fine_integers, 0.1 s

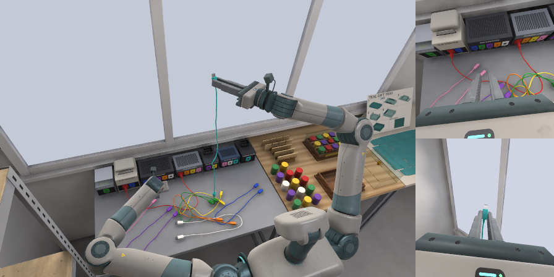R 596 108 803, 79 61 -4, 60 -79 -13, 15. L 640 400 149, 48 0 -88, -1 -100 0, 22. Base. Camera -186 419 1348, 67 -24 -71, -31 -95 3
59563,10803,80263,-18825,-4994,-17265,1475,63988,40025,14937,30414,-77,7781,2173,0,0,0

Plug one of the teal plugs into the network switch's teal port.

61791,12134,73690,-20192,-5285,-15874,0,63931,40025,14993,30409,-77,7790,2173,11,-5,-3
